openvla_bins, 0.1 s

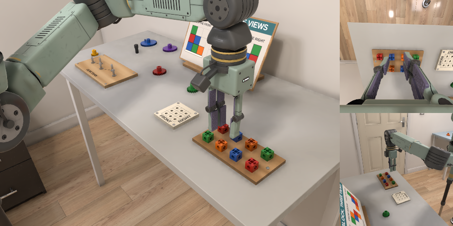R 117 24 622, 7 84 55, -63 -39 68, 35. Camera 475, -8 -83 -55

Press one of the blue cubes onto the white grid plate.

132 137 134 127 127 128 65
